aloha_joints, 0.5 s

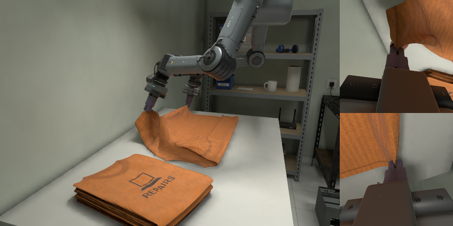R joints -5 21 -10 90 -37 -63 -39, 418 -270 67, 23 0 -97, 97 0 23, 3. L joints 14 24 -39 94 -26 -83 -47, 483 195 148, 34 26 -91, -89 40 -22, 3. Torso joints 640. Base. Camera -10 1310 459, 31 -91 -26, -94 -33 1
[0.246, 0.420, -0.680, 1.640, -0.458, -1.446, -0.820, 0.03, -0.081, 0.361, -0.179, 1.579, -0.653, -1.106, -0.678, 0.04, 0.640, 0.000, 0.000, 0.000]

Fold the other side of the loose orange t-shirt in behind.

[0.321, 0.404, -0.731, 1.527, -0.480, -1.396, -0.868, 0.00, -0.047, 0.336, -0.161, 1.526, -0.691, -1.120, -0.680, 0.02, 0.640, 0.000, 0.000, 0.000]
